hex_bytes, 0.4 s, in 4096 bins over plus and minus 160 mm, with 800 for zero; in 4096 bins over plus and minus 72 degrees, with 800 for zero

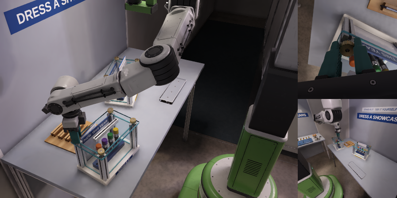R -267 721 690, 0 100 0, -7 0 100, 25. Base. Camera 906, 1 61 79, 100 -1 0

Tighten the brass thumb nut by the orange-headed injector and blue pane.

8008008008008007F1945800800800
